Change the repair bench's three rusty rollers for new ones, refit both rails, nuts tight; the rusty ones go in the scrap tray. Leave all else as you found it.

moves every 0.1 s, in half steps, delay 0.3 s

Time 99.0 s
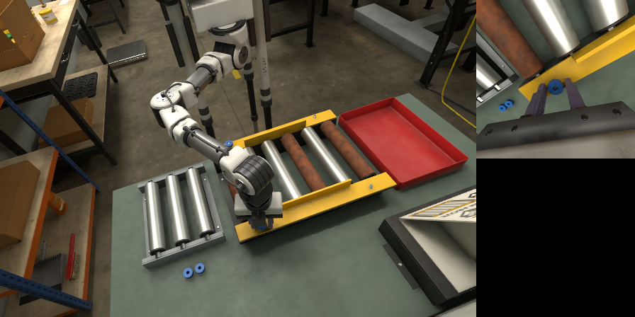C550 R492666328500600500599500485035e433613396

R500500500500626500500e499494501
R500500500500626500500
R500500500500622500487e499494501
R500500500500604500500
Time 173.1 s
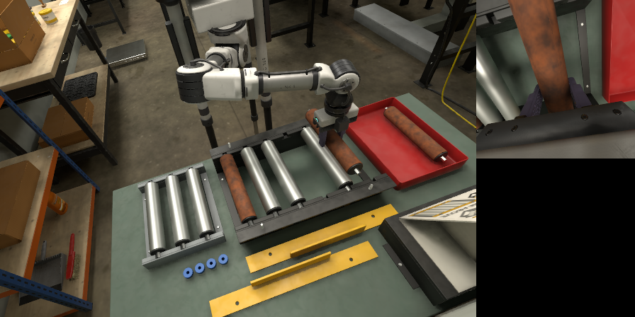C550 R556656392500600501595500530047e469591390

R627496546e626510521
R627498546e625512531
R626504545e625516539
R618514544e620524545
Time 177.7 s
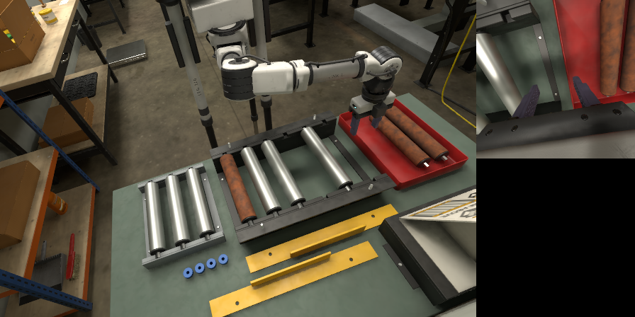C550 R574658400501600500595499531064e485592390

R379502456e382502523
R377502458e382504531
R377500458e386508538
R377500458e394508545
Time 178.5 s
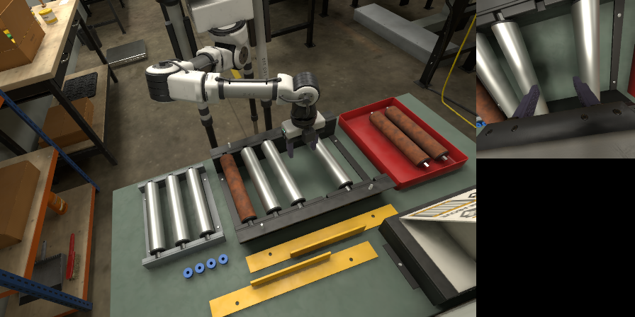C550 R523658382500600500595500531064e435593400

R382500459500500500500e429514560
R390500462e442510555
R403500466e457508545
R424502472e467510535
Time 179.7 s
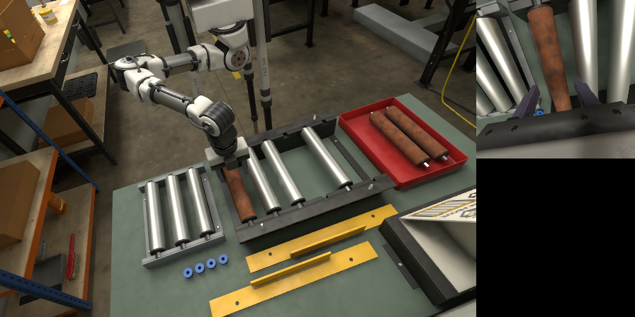C550 R473658365500600500595500531064e404598424

R503564500e501522493
R501546501
R500532503
R500518500
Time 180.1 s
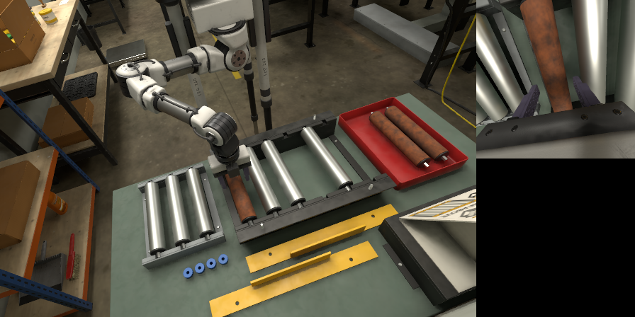C550 R473668365500600501595500530064e404603422

hold
R500502500
R500500500500500500466
hold
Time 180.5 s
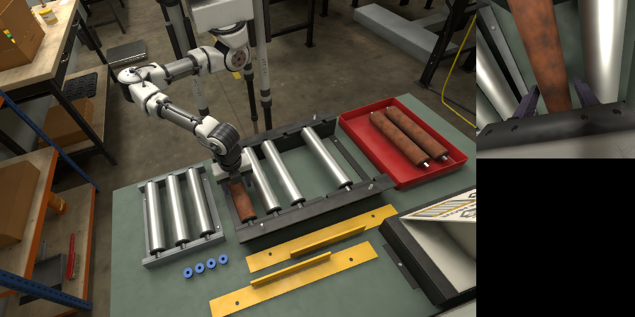C550 R473676365500600500595500531064e404606422

R500500500
hold
hold
hold
hold
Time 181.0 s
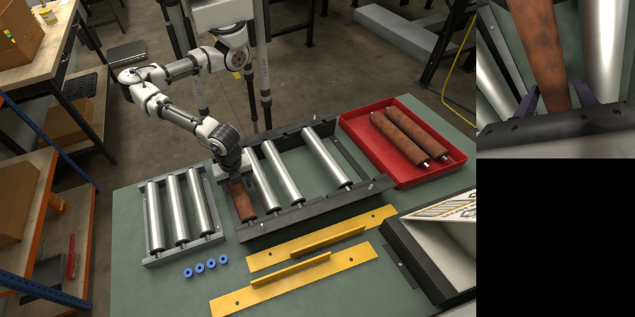C550 R473676365500600500595500531056e404606422

hold
R500478500
R501452501
R507416501
R519396507e513446501
R558416520e528450482
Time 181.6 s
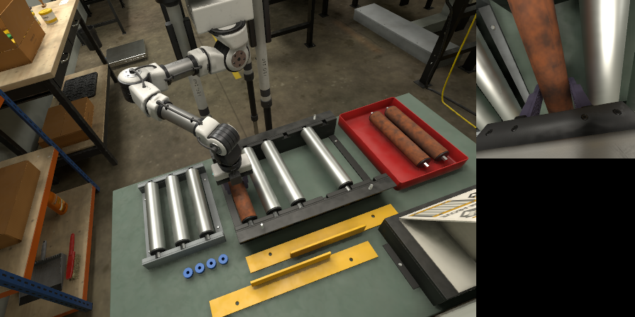C550 R473675365500600500595500530047e404606422

R600456534e546466458
R623486542e561478442
R626492545e569482439
R624494546e578484439
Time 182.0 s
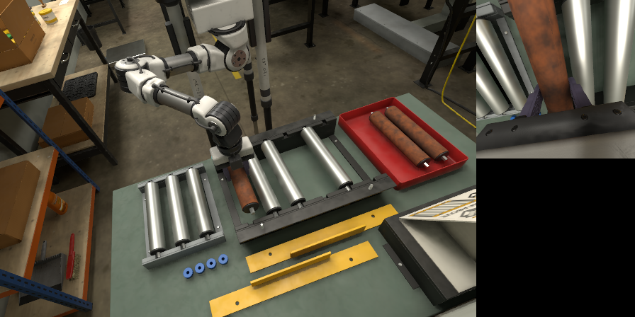C550 R481657368500600500595500530047e409596418

R626496545e586488438
R626498545500500500500e595488441
R626496545e605488445
R626494545e609488452
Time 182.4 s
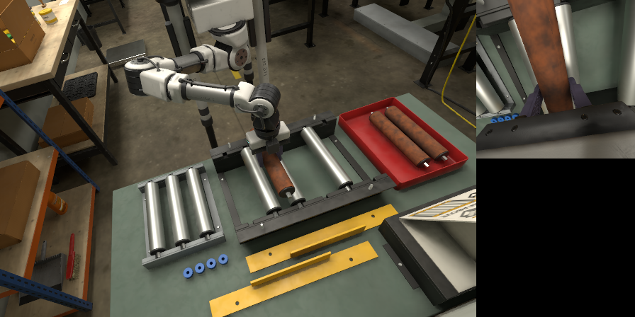C550 R504656376500600500595500530047e420593409

R624494544e614490459
R624496544e618494466
R626496545e622496473
R626496545e625500481
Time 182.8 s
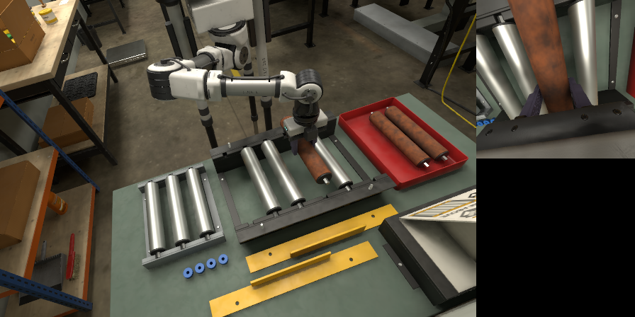C550 R531656385499600500595500530047e442591397

R626496545e627502491
R624496544e626502501
R624496544e626506510
R624502544e625512517
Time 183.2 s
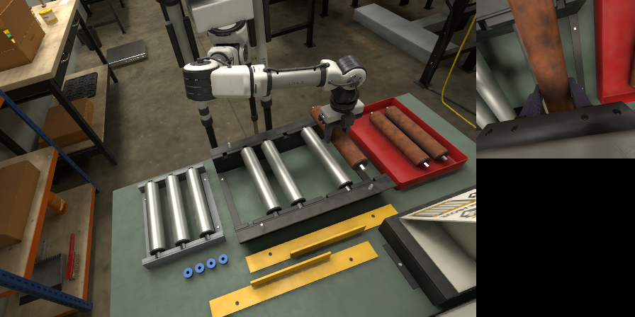C550 R557656394500600500595500530047e467590391

R620512542e621518524
R598536533e601532522
R570556522e575538517
R537564510e538536506
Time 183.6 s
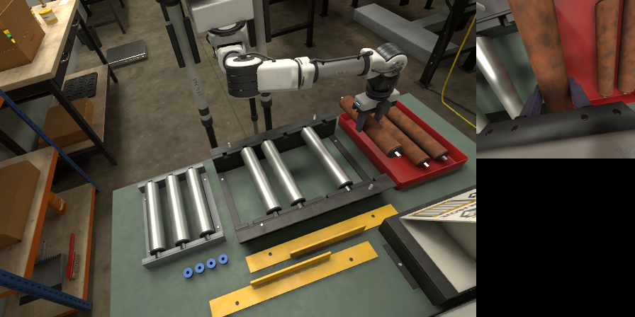C550 R583657403500600500595500530047e494592392

R514554502e518528501
R501532499e507516498
hold
hold
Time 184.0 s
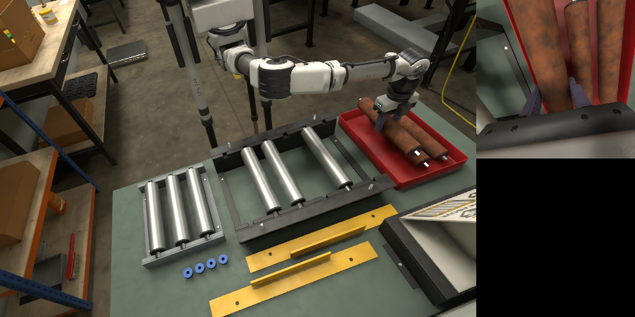C550 R599667409500600500595500530047e511599396

hold
hold
hold
hold
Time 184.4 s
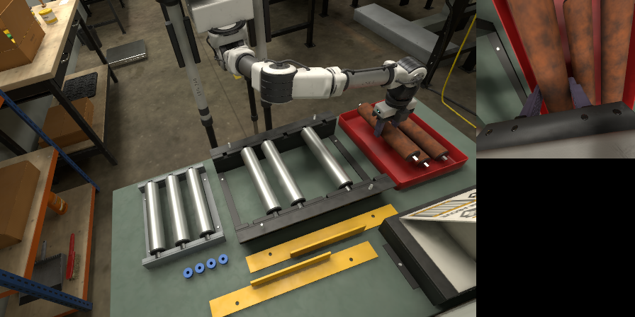C550 R600672409500600500595500530047e511601395

R499494499
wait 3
R499528501
R499558501
R499568501
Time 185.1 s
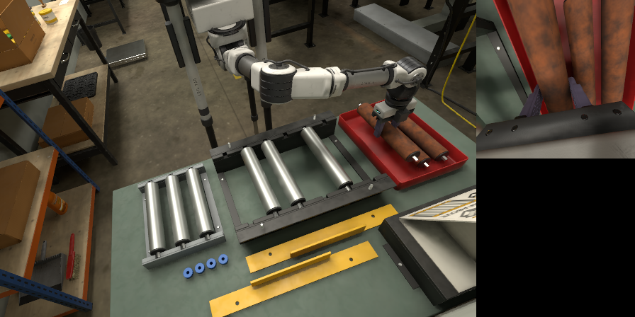C550 R600672409500600500595500530047e511601395

R500554500e508524500
R499538501e510516501
R499524501e503510500
R500510500
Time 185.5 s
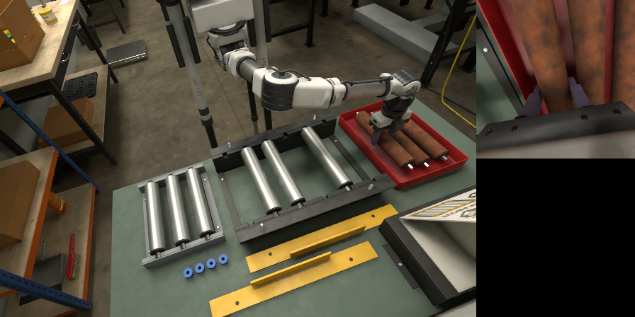C550 R600683409500600500595500530047e512607395

R500500500
hold
hold
hold
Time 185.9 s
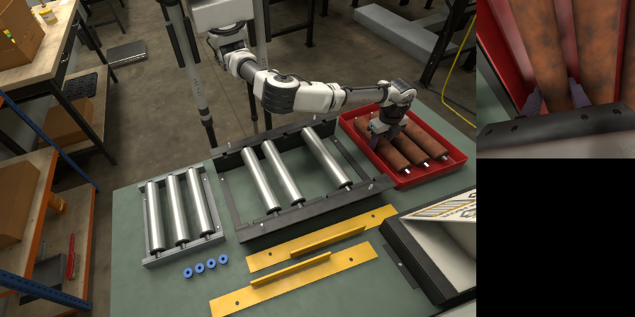C550 R600688409500600500595500530047e512610395

hold
hold
R501498501
hold
hold
hold
R500502500500500500514
R500502500500500500509
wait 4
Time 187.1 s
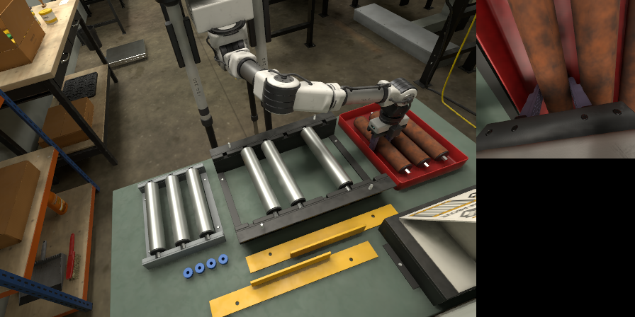C550 R600688409500600500595500530049e513610395

R500480500
R500444500
R494408497500500500508e487450502
R483384495e476432502
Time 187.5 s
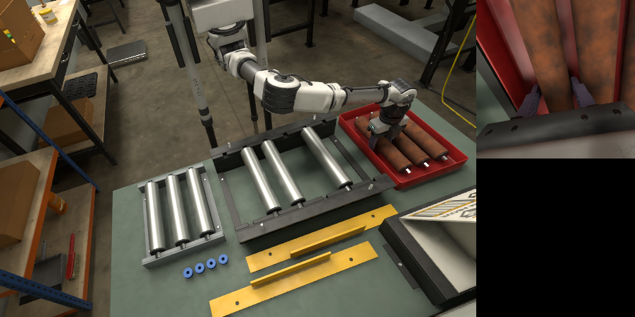C550 R600689409500600500595500530056e513609395

R457388487
R423412476
R393448467e392462477
R377476461e376474479
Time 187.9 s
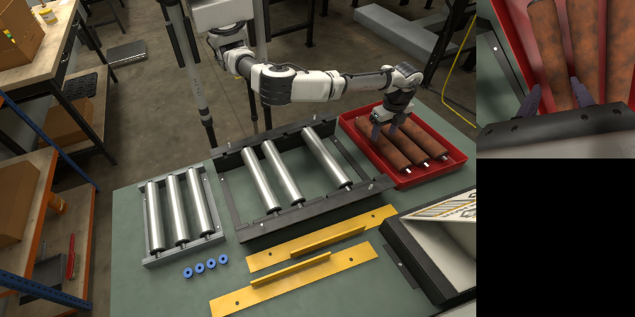C550 R597669408500600500595500530063e507597394

R372494461e371484485
R369502461e371492493
R369502461e370492503
R370502459e370496512
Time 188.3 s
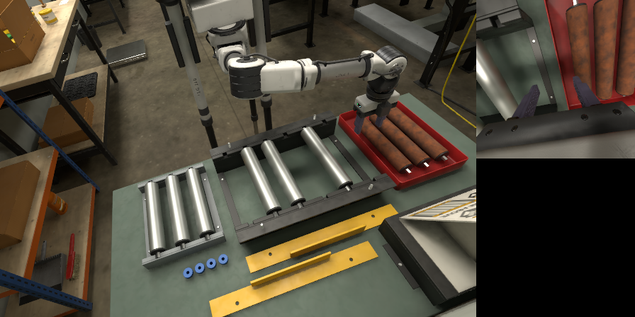C550 R579659402501600500595499530064e489592391

R370502459e372498522
R372502461e372504530
R370502462e376506540
R372500461e380508548
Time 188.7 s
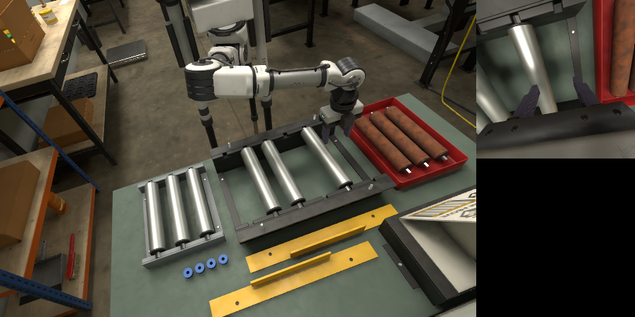C550 R548659393500600500595500530064e455590393

R372500461e387508555
R372500461e395510561
R372500461e404510566
R372500461e411512570
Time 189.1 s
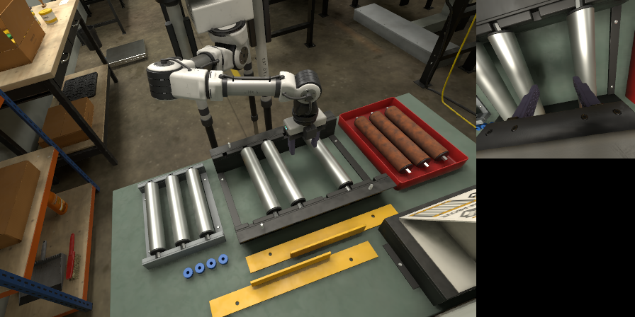C550 R521659385500600500595500530064e430592403

R373502459500500500500e421512571
R373502459e430514571
R370500459e439514569
R370500459e449512565
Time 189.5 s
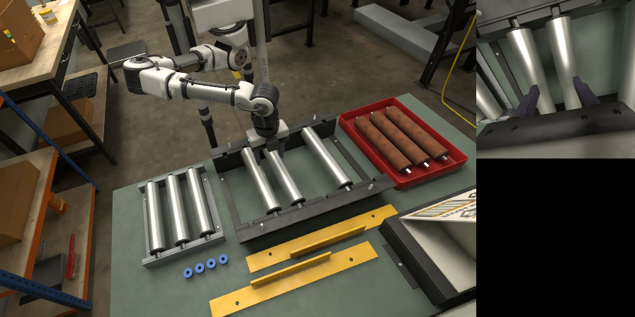C550 R498659378500600500595500530064e415594414

R373500459e458512559
R375502461e464514552
R382508462e471518542
R393520467499500501500e478520532
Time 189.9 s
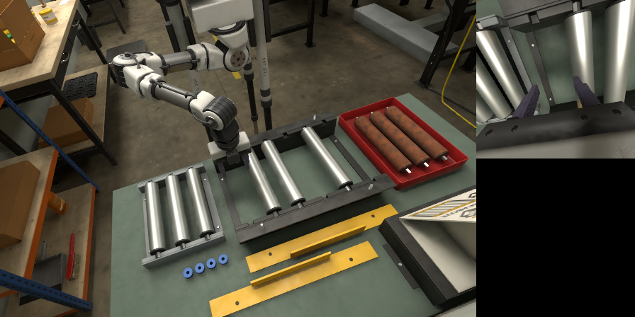C550 R471659370501600500595499530064e401597428

R420534477e484522523
R453546486
R480540492
R493522496
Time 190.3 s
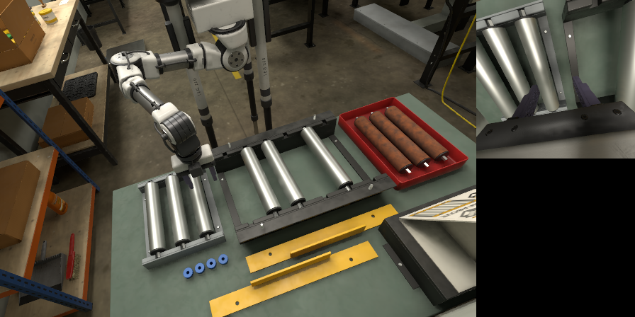C550 R446661363501600500595499530064e395601437

hold
hold
hold
R503530500
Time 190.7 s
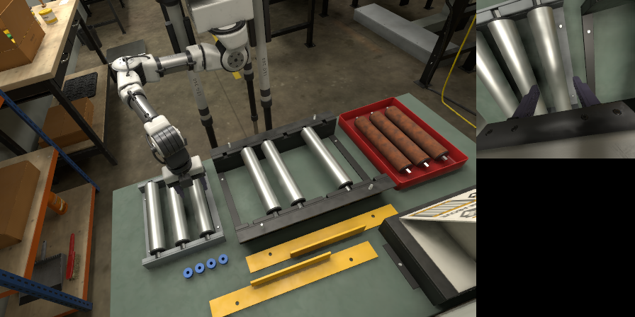C550 R439668361500600500595500531064e394605439

R501560501
R500574500e498536493
R500564500e500526494
R500548500e499522499
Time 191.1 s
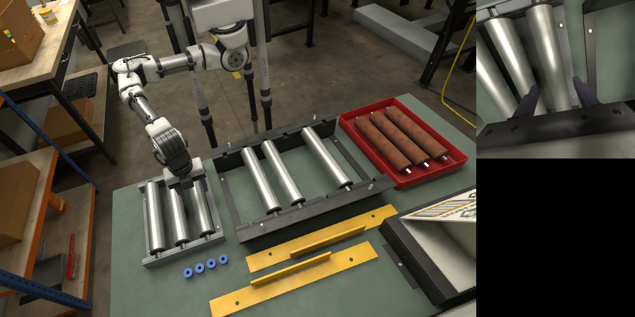C550 R439672361500600500595500530064e394606438

R500534500e500518497
R500518500e499506501
R500508500
hold
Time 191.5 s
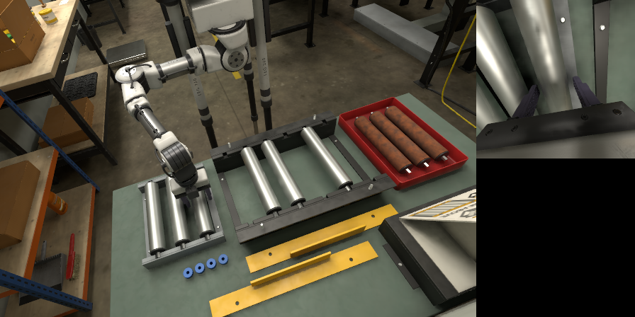C550 R439685361500600500595500531064e393612437

hold
R500500500500500500466
hold
hold
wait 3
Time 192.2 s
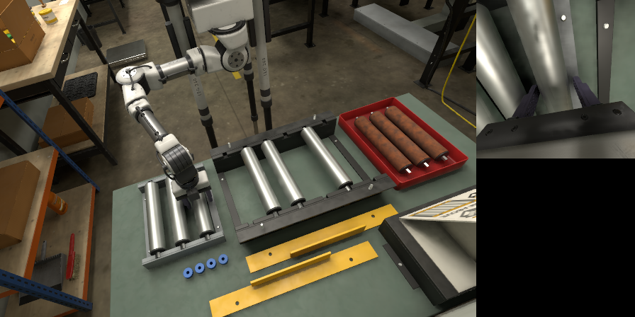C550 R439686361500600500595500530064e393613437

hold
hold
R500476500
R500450500
R503412500
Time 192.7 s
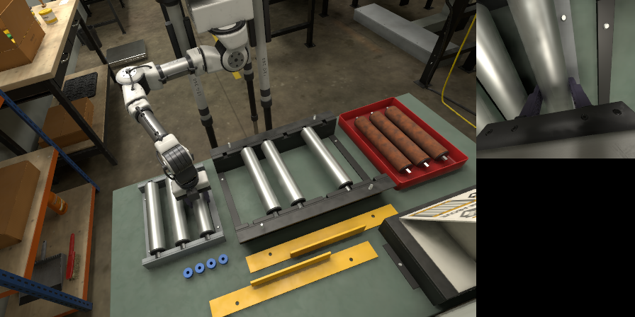C550 R439686361500600500595500530047e393614437

R510390501e507444501
R538384503e515438490
R572398508e523446475
R605436514e530462460
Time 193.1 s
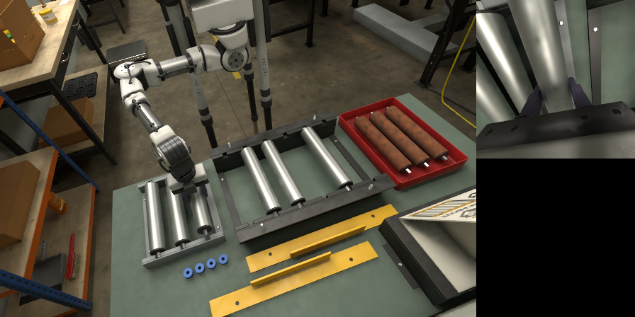C550 R440675361500600500595500530047e393610438

R619476517e536476448
R614512517e535494445
R592532513e530510451
R558544508e519520466
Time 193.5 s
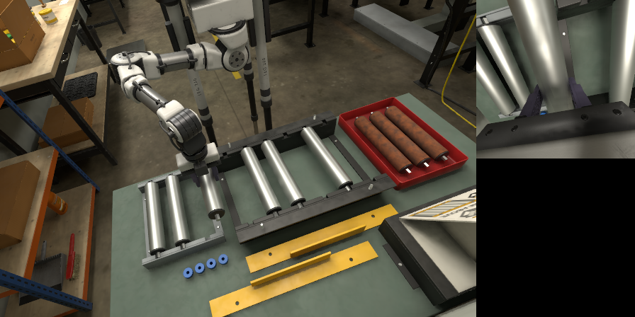C550 R456658363500600500595500530047e398599434

R528546505e512518478
R509530503
hold
hold
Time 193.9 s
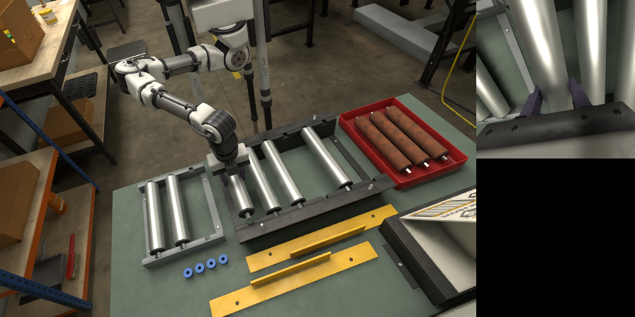C550 R473666365500600500595500530047e404600424

hold
R499496499
R499500499
R499504499
R499506499
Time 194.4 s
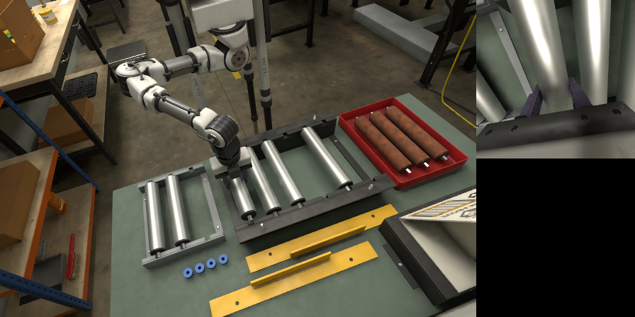C550 R473668365500600500595500530047e404602423

R500506500
R499508501
R499508501
R500506500
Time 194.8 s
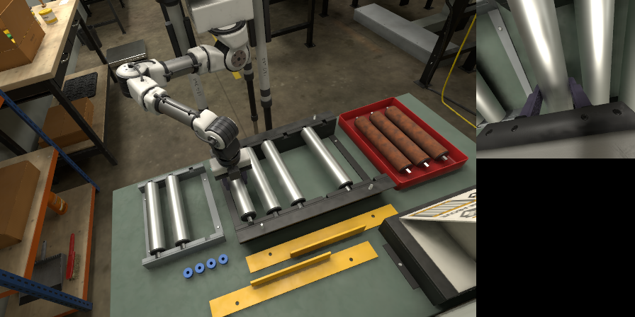C550 R473670365500600500595500530047e404603422

R500504500
R500506500
R500506500
R501506501
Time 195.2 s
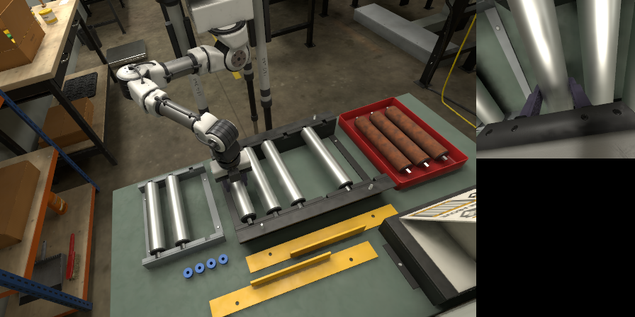C550 R473672365500600500595500531047e404604422

R500506503
R499506501
R500506500
hold
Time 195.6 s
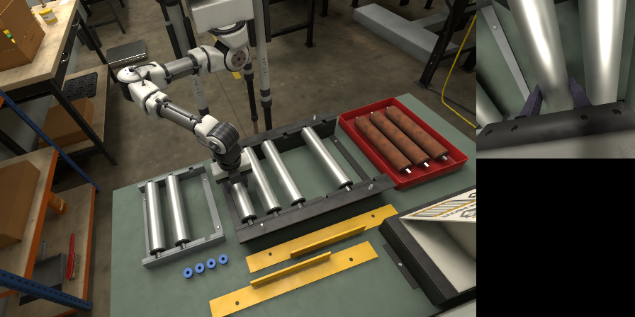C550 R473675365500600500595500530047e404605422

hold
R500502500500500500515
hold
hold
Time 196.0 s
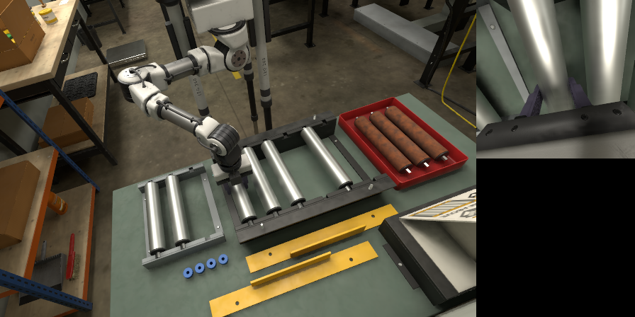C550 R473676365500600500595500530047e404606422

hold
R500494500
R500464500e502476504
R497428500e502458510
R487398499e499450518
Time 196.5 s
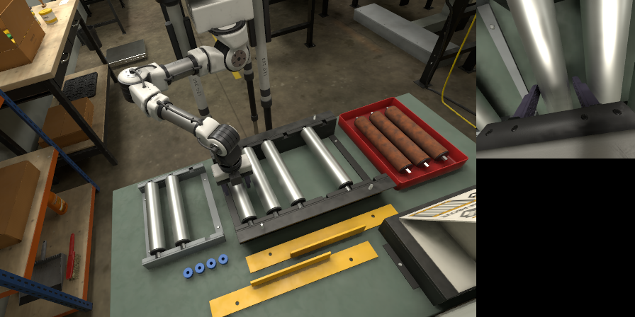C550 R473676365500600500595500531062e404606422

R470394494500500500505e495454526
R429426485e481470540
R392464477e467494552
R369490472e464512552
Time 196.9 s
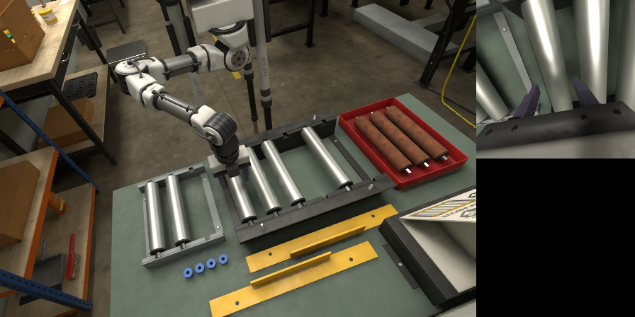C550 R472660365500600500595500531062e403597425

R366500472500500500497e469516547
R368508474e475516537
R372518475e480518530
R396540479e484528520
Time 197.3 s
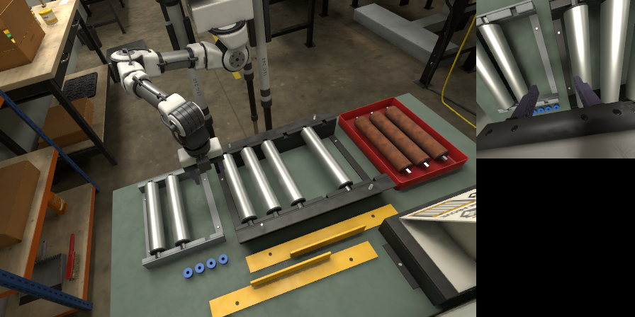C550 R453653361500600500595500531067e398597433

R423562485e488536510
R457568490e493534502
R482560496
R496536499
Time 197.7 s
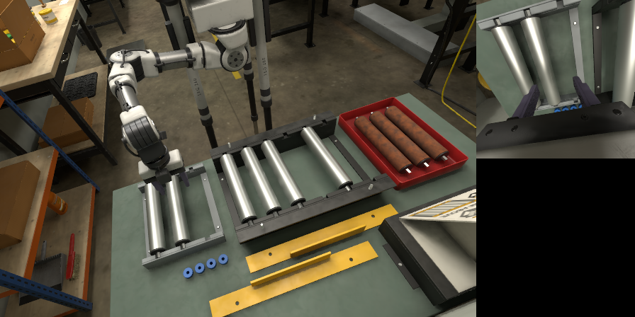C550 R427657356500600500595500531064e394601440

hold
hold
hold
R501530501
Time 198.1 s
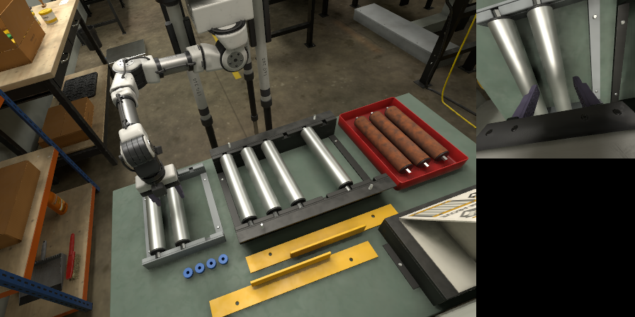C550 R421668355500600500595500531064e393607441

R501560501
R503572500e498532496
R503562500
R501548501
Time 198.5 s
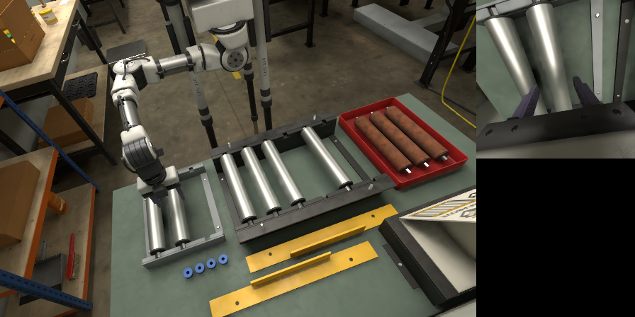C550 R421672355500600500595500531064e392608441

R501532501
R500516500
R500508500
hold
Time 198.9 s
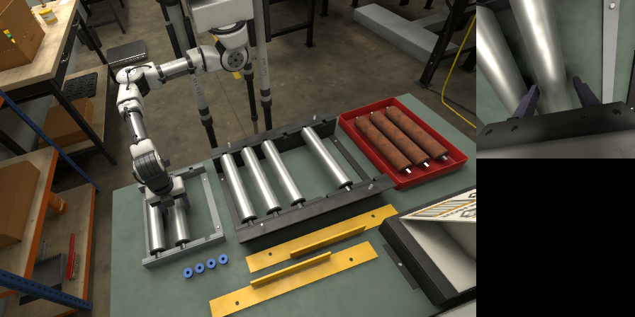C550 R422684355500600500595500530064e392615440

hold
R500500500500500500466
hold
hold
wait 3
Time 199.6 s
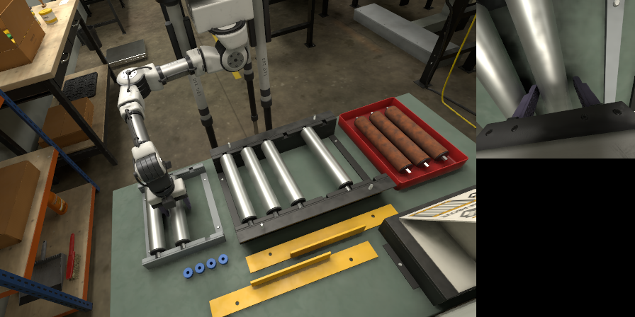C550 R422686355500600500595500530064e392616440

hold
hold
hold
hold
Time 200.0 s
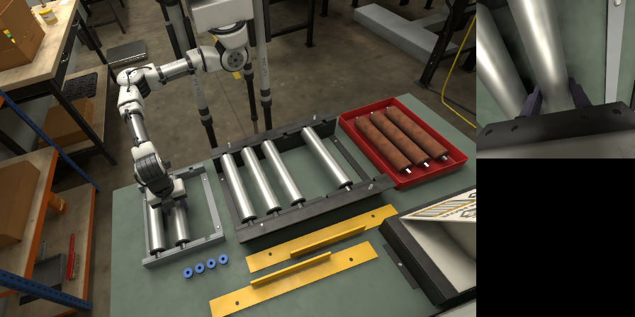C550 R421686355500600500595500530047e392616440

R501480501
R501454501
R503418500e502454504
R508394500e506440500
R531386508e507440501
R560396515e511448494
R590430525e512460490
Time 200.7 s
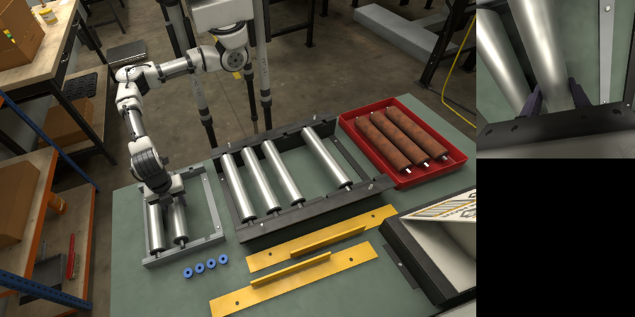C550 R422675355500600500595500531047e392609440

R612464530e516476477
R622486534e519486468
R624492532e524486460
R622496534e529486455
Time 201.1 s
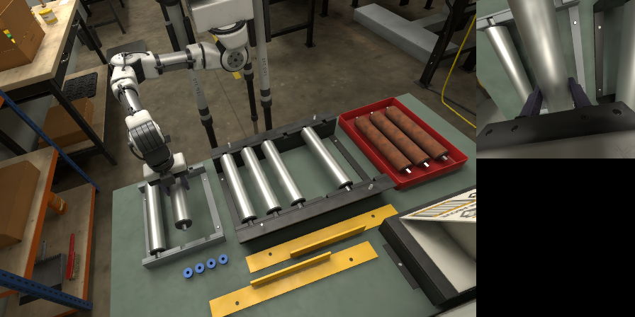C550 R433658358500600500595500530047e394601440

R622498534e534486450
R622496534e541486445
R622496534e548484441
R622496534e555486436
